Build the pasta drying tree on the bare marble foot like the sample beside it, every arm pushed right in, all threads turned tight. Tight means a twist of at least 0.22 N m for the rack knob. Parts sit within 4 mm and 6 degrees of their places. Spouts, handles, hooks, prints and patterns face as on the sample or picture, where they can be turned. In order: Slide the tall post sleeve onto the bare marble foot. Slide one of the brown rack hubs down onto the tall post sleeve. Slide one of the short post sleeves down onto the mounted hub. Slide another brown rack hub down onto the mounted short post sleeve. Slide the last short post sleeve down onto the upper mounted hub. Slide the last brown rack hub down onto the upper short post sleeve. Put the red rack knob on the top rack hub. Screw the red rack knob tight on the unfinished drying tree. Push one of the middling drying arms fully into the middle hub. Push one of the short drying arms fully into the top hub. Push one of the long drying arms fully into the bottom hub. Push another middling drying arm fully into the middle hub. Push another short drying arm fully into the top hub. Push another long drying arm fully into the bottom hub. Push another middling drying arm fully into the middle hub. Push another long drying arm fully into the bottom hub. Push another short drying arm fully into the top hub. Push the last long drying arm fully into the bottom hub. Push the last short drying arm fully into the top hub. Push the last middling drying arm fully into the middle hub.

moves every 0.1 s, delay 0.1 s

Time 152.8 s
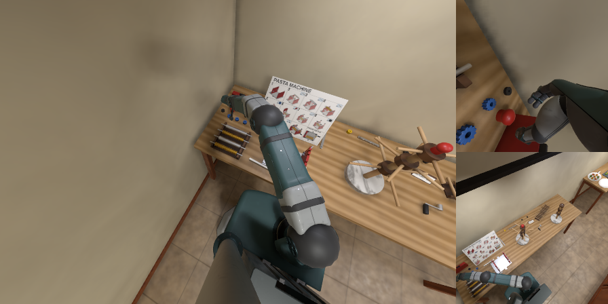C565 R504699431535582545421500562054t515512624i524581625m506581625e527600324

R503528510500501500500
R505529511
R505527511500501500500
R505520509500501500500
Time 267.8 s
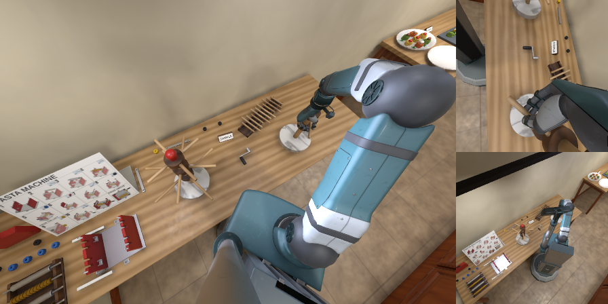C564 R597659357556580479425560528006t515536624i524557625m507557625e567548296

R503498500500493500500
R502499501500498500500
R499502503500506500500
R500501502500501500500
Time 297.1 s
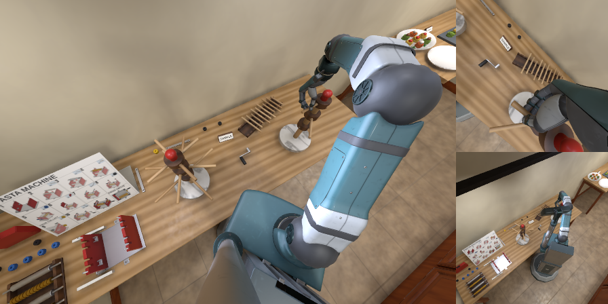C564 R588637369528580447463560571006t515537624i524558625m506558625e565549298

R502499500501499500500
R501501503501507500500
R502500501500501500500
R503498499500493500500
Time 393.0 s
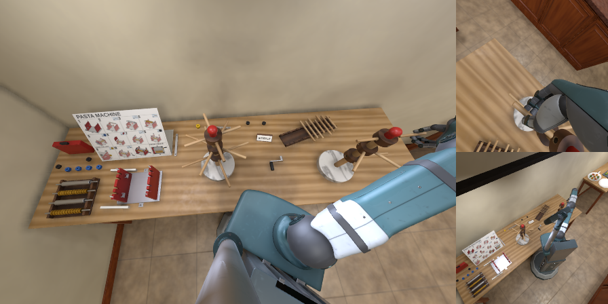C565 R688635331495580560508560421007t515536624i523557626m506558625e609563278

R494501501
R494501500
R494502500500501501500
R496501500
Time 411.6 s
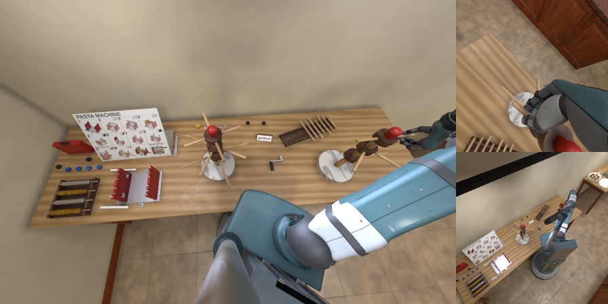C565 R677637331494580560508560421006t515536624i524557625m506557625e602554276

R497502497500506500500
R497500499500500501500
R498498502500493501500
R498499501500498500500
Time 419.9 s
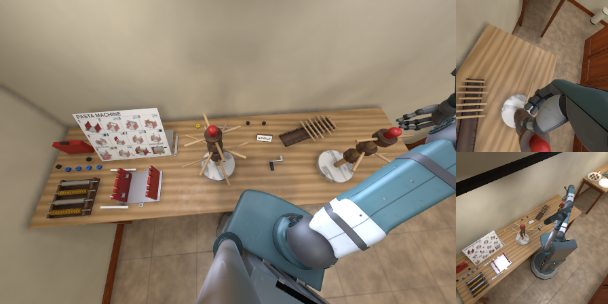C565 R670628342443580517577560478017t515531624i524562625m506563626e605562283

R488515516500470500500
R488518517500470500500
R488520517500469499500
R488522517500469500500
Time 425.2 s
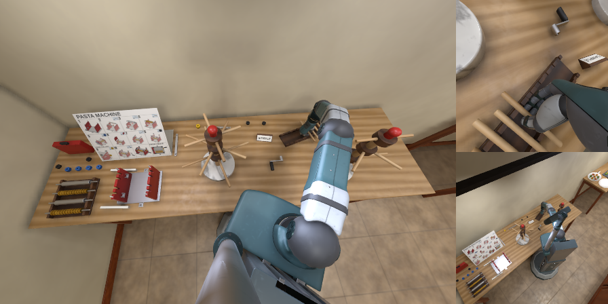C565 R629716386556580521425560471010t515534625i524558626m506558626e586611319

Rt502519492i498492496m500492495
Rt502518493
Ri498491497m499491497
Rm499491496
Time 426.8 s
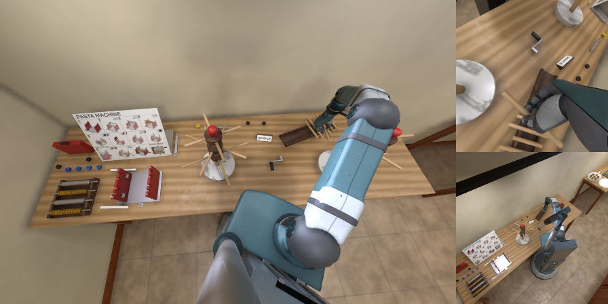C565 R635683371559581499419559498007t516536624i523558625m507557625e588579310

R513448482498516501500
R513449483498516501500
R513449483499516500500
R513448483499516500500
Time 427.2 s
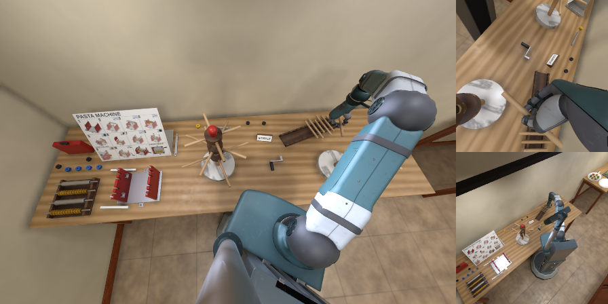C565 R640660363557581484421559516007t516536624i523558625m507557625e588566302

R514448482499516500500
R514450482499517500500
R515451480499517500500
R516451478499518500500
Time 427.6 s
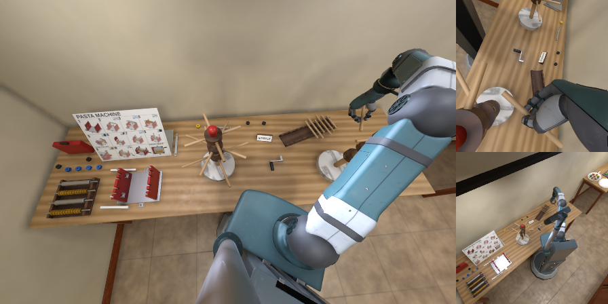C565 R645637354551580469428560535007t516536624i523558625m507557625e589558294

R516454474498520500500
R517458470498521500500
R519465463499523500500
R521474457499526500500
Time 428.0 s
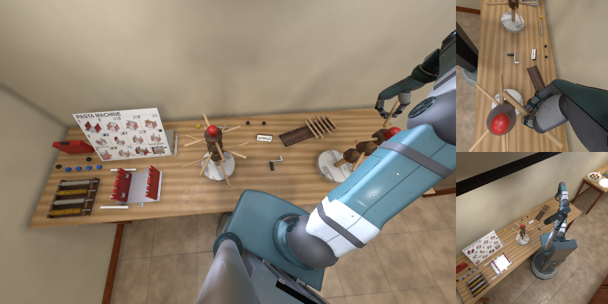C565 R653614340538579452443560556007t516536624i523558625m507557625e591552285

R522482453499527500500
R523490451499528500500
R524495451499528500500
R524498450499528500500
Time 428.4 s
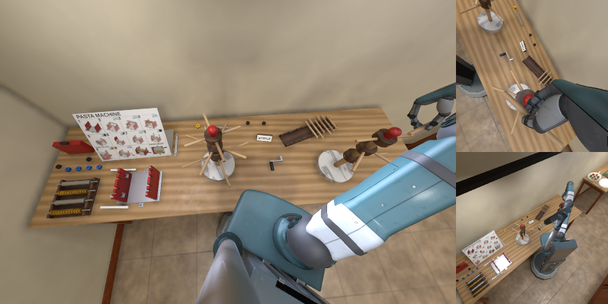C565 R661608321518579441468562572007t516536624i523558625m507557625e594549277

R526500449499528499500
R527500450499527499500
R528499451499527499500
R529498453499526499500
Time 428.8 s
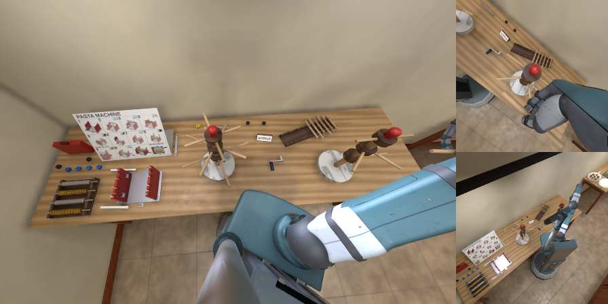C565 R671607298492578438501563578007t516536624i523558625m507557625e599548268

R527496457499523499500
R523496464499520499500
R516496476500513499500
R509497488500507500500
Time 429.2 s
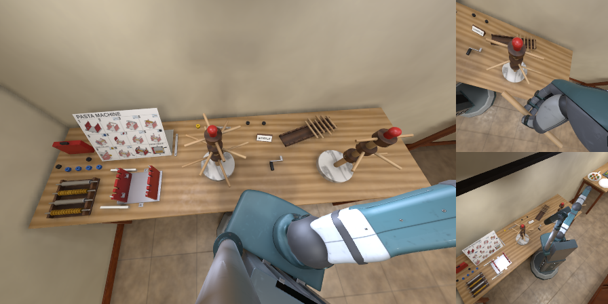C565 R682606279471577444529563572007t516536624i523558625m507557625e607552260

R504498496
hold
hold
R499500500500500500500
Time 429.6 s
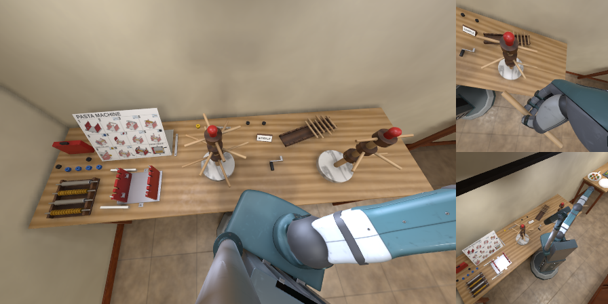C565 R684605275467577445534563570007t516536624i523558625m507557625e609554259

B500500501
B500500505
B500500513
R500500501 B500500522
B500500531
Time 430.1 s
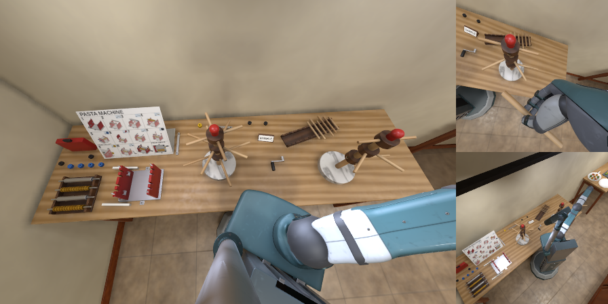C565 R684605275467577446534563570007t516536624i523558625m507557625e609554258

R499500502 B500500540
B500500548
B500500555
B500500560
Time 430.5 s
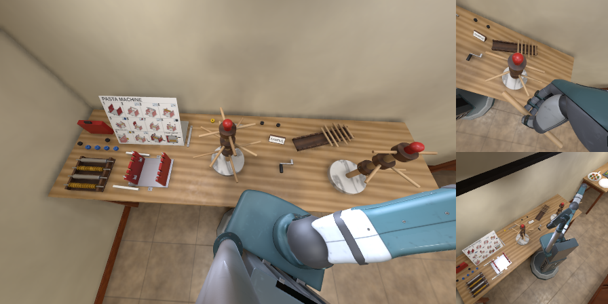C565 R684605276467577446534563570007t516536624i523558625m507557625e609554257

B500500566
B500500571
B500500575
R499500501 B500500578
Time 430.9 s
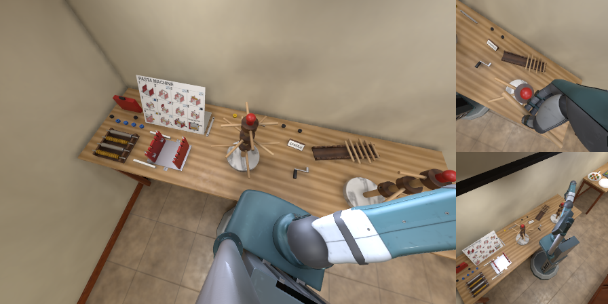C565 R684605276467577445534563570007t516536624i523558625m507557625e610554257

B500500580
B500500580
B500500580
B500500578
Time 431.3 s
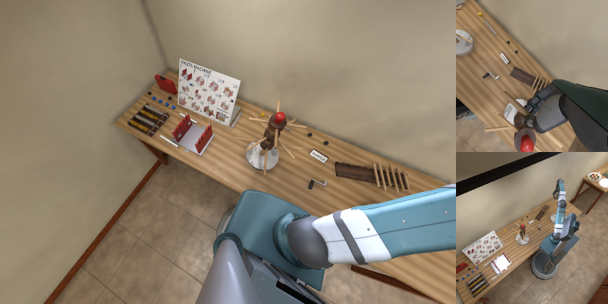C565 R684605276467577445534563570007t516536624i523558625m507557625e610554257

B501500577
B501500573
B500500568
B500500563
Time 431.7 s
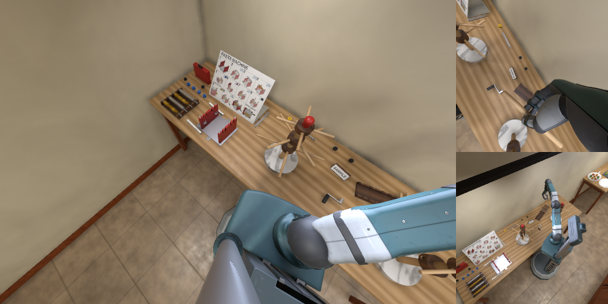C565 R684605276467577445534563570007t516536624i523558625m507557625e609554257

R500499498 B500500557
B500500550
B500500542
B500500534
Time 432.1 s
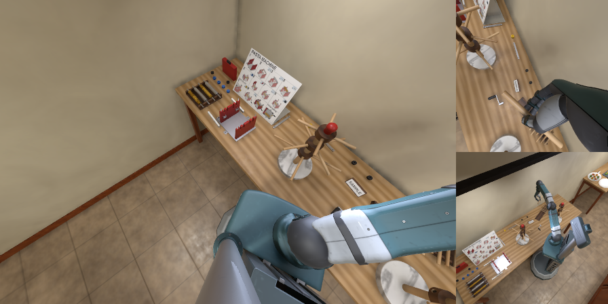C565 R684605276467577445534563570007t516536624i523558625m507557625e609554257

B500500525
R501500499 B500500516
R501500498 B500500507
B495500504
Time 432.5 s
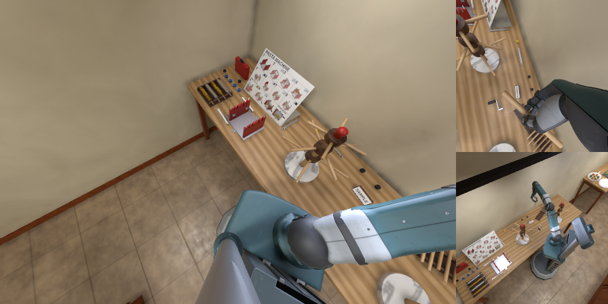C565 R684605276467577445534563570007t516536624i523558625m507557625e609554258

B486500506
B474500512
B463499518
B454499523
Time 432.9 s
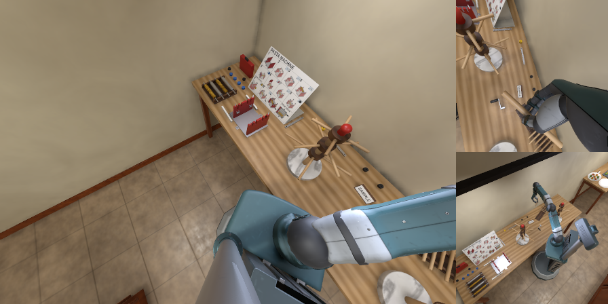C565 R684605275467577445534564570007t516536624i523558625m507557625e610554259

R499500500 B446499525
B441499527
B437498531
B436498532
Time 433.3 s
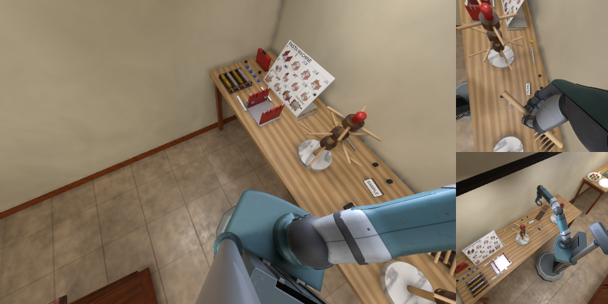C565 R684605276467577445534563570007t516536624i523558625m507557625e611554261

B436498530
B440498528
B445498527
B452499523
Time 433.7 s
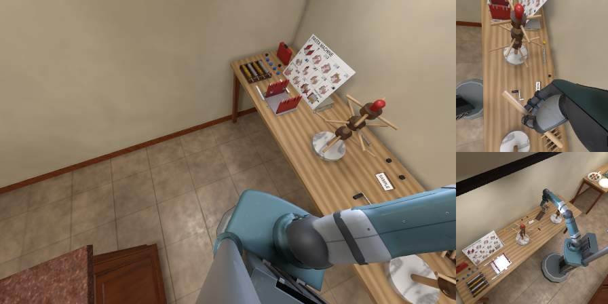C564 R684605276467577446534563570007t516536624i523558625m507557625e611554261

B461499517
R501500500 B471499514
B482500509
hold
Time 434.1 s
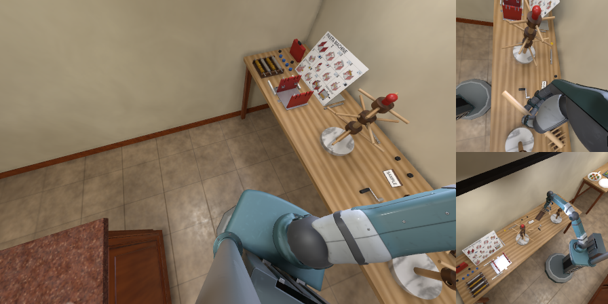C564 R684605276468577446534563570007t516536624i523558625m507557625e610553260

hold
hold
hold
hold
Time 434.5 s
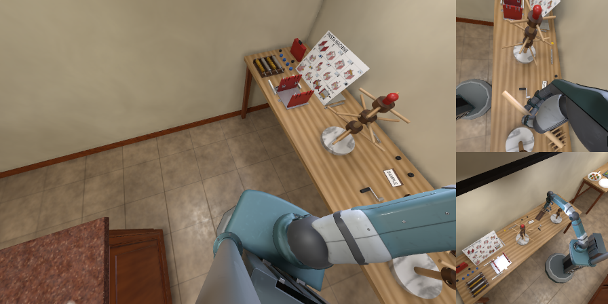C565 R684605275467577445534563570007t516536624i523558625m507557625e609553258

hold
hold
R502506497500502500500
R503513493500504500500
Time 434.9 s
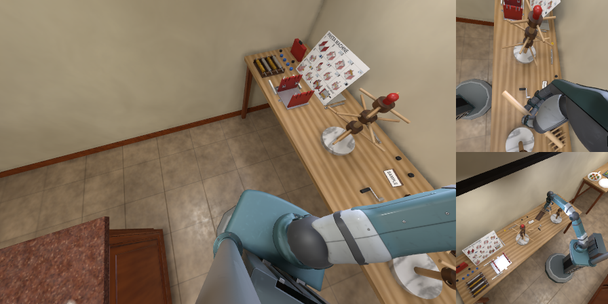C565 R684605275467577446534563570007t516536624i523558625m507557625e609553258

R506525487500508500500
R510536482499512500500
R512544480499514500500
R512548479499515500500
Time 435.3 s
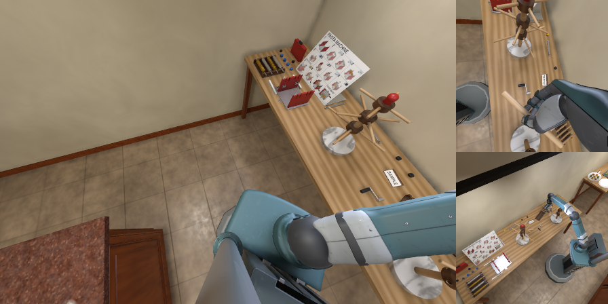C565 R687618269459577450543564564007t516536624i523558625m507557625e611555256

R511549479499515500500
R511549478499515500500
R512549477499515499500
R512548476499515499500
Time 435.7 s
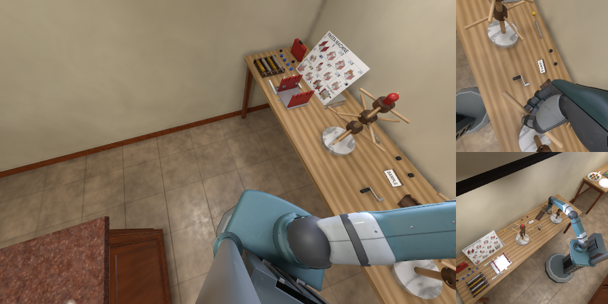C565 R692640260448576460556565551007t516536624i523558625m507557625e618562252

R511548476499515500500
R512548477499515500500
R512548478499515499500
R511548479499515499500
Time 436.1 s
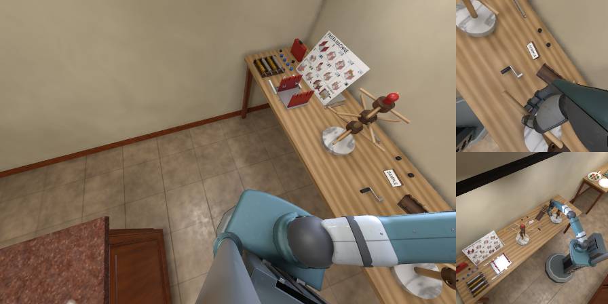C565 R697662250440575473566566535007t516536624i523558625m507557625e625574247

R509543481499513500500
R508536483499511500500
R506522487500507499500
R503509490
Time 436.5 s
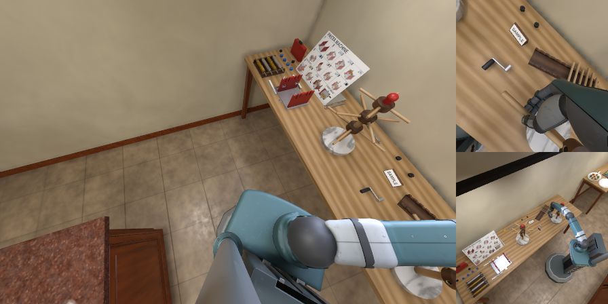C565 R700680242436575484572566521007t516536624i523558625m507557625e631590241

R501502495
hold
R500500500500500500500
hold
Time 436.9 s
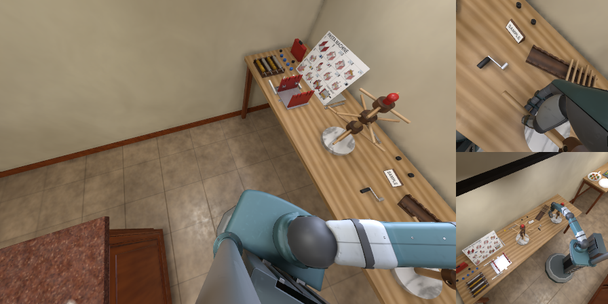C565 R701680240436575484572566521007t516536624i523558625m507557625e631590240

hold
hold
R501500499
R501501498
R501501496
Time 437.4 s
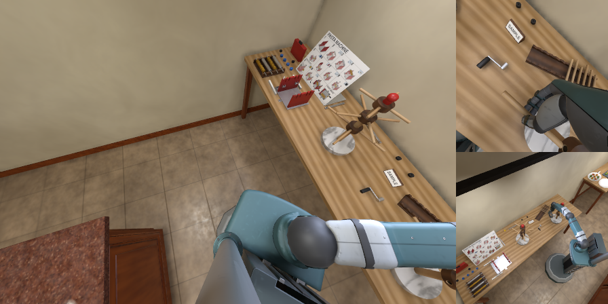C565 R701680240436575484572566521007t516536624i523558625m507557625e631590240

R501501494
R501501494
R502501495
R501501496
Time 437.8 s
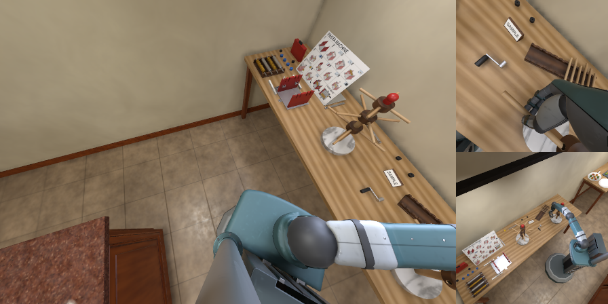C565 R701681237436575485572566521007t516536624i523558625m507557625e632591239

R501501497
hold
Rt501516495m499492497
hold
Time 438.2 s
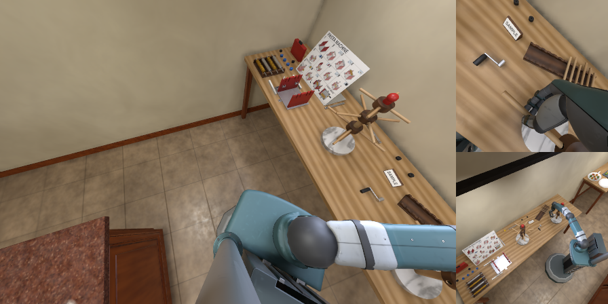C565 R702681236436575485572566521007t516536624i523558625m507557625e632593238

hold
hold
R500501499
R500502498
hold
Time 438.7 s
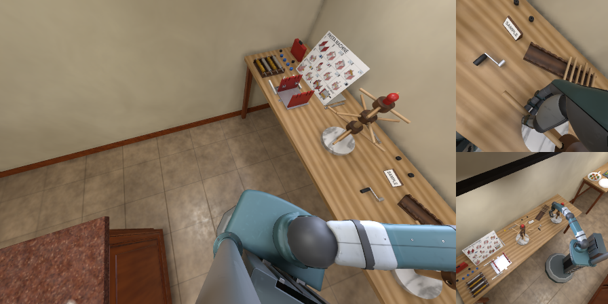C565 R702682236436575485572566521007t515536624i523558625m506557625e632593238

R500501499
R500501499
R500501498
R500500497
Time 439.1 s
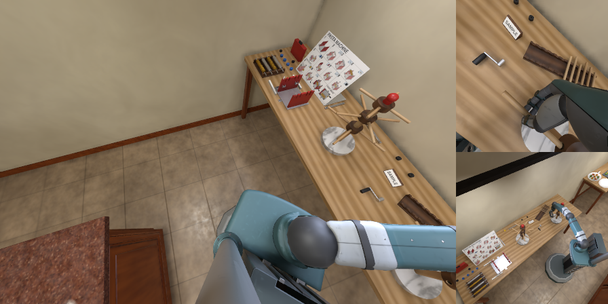C565 R702682236436575485572566521007t515536624i523558625m506557625e632593238

R501499497
R501499496
hold
hold
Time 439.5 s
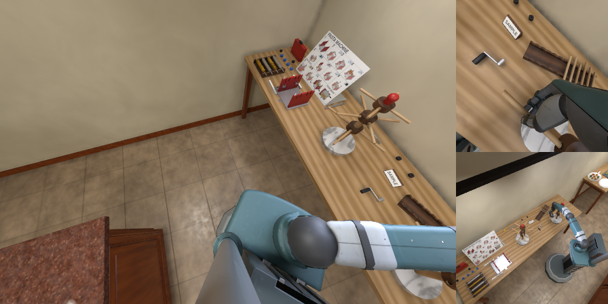C565 R702682235436575485572566521007t517536624i524558625m506557626e632594237

R501499497t498517494i499491497
R501499497500500500500
hold
hold
R500500500
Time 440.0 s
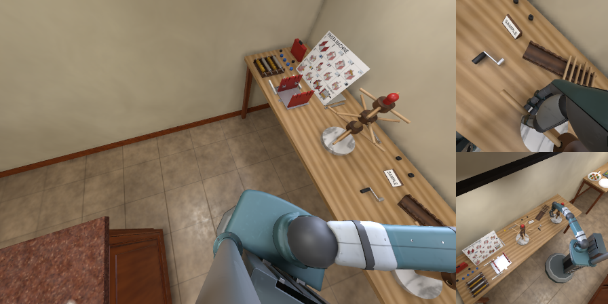C565 R702682235436575484572566521007t516536624i525558626m506558626e632594237

R499500502
R499499504
R499499506
R498500505
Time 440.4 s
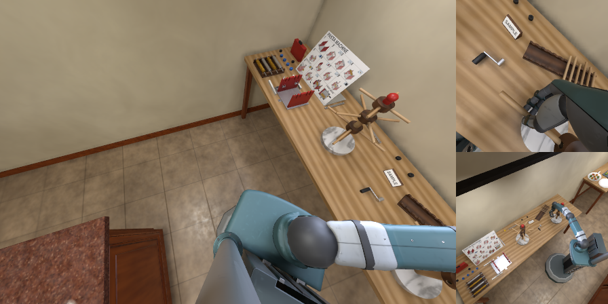C565 R702682236436575485572566521007t514536624i524557625m506558626e632593238

R499500503t502517494
hold
hold
hold
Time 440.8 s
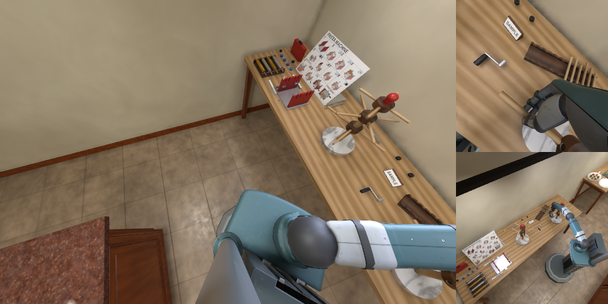C565 R702682237436575484572566521007t514536624i524557625m506558626e632593239

R500499500
R501498498500501500500
R501496497500502500500
R501495497500502500500
R501496497500502500500t503517494
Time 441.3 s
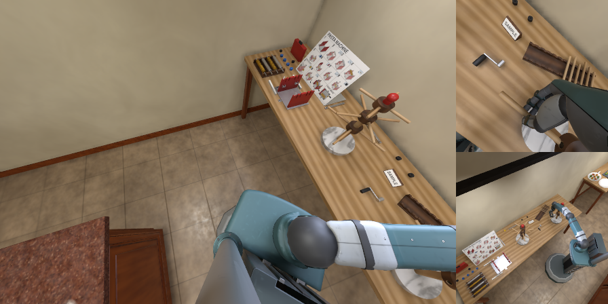C565 R702680236436575486573566520007t514536624i524557625m506558626e632592238

R501497498
hold
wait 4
R500500499
hold
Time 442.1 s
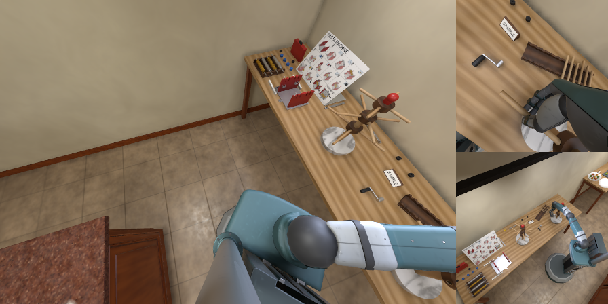C565 R702680236435575486573566519007t515536624i524557625m506558626e632593238

hold
hold
R501501500
R501502500500499499500
R500502499
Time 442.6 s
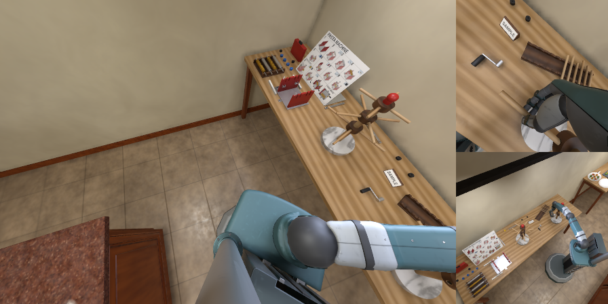C565 R703680235436575486573566519007t515536624i524557625m506558626e632593238

R500501499
R500501499
R500501499t504517494m499491496
R500501498
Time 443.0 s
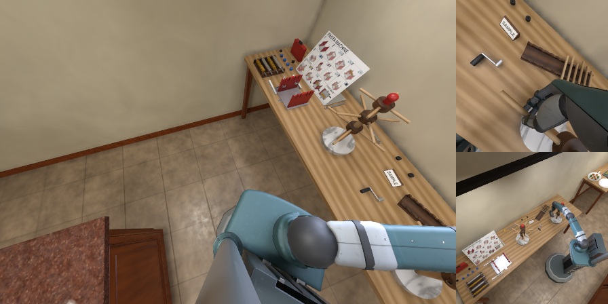C565 R703681235436576486573565519007t515536624i524557625m506558626e632593238

R500500498
R501499498
R501499497
R500499497
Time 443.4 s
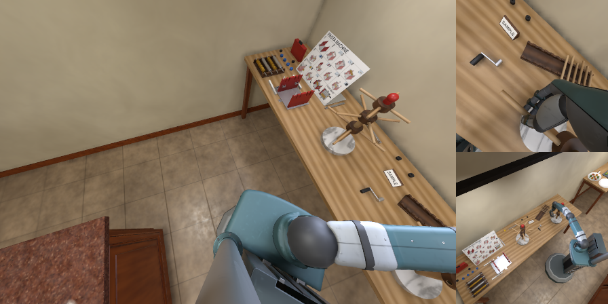C565 R703681234436576486573565519007t516536624i525557625m505558626e632593237

hold
hold
hold
R498500499500497500500t501522491i497489495m500489494
